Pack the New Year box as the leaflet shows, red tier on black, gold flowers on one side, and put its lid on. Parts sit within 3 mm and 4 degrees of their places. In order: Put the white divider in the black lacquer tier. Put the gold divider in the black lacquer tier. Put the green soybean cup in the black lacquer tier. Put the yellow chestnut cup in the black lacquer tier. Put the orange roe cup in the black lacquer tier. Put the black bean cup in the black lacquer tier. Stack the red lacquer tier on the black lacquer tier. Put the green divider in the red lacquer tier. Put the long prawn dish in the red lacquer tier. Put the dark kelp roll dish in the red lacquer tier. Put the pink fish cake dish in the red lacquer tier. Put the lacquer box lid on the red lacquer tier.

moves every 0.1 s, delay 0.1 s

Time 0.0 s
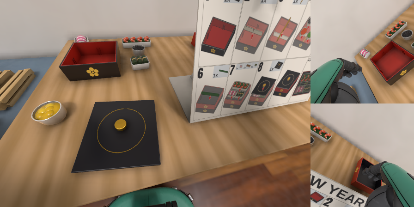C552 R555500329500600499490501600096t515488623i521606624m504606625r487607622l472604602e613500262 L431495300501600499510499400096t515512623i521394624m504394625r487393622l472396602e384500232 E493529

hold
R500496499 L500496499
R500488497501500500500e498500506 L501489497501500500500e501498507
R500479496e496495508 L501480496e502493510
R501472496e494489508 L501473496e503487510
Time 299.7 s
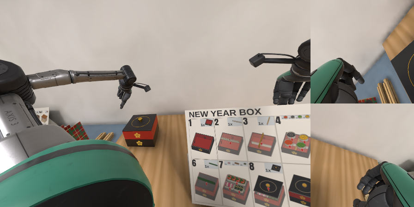C523 R603552332505600505563493577018t515530624i520563625m503563626r487563622l472566610e577519226 L446553390444582495505498400022t515479624i515427625m506456574r490460566l479461559e417499304 E557517

hold
hold
hold
hold
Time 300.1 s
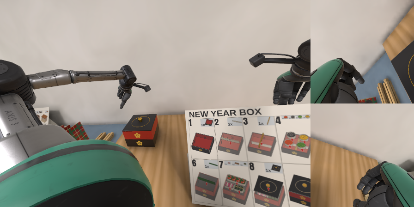C523 R603552332505600505563493577018t515530624i520563625m503563626r487563622l472566610e577519226 L446553390443582495505498400022t515479624i515427625m506456574r490460566l479461559e417499304 E557517

hold
hold
hold
hold
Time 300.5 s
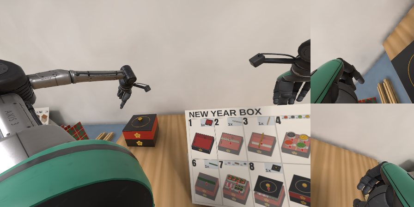C523 R603552332505600505563493577018t515530624i520563625m503563626r487563622l472566610e577519226 L446553390443582495505498400022t515479624i515427625m506456574r490460566l479461559e417499304 E557517

done
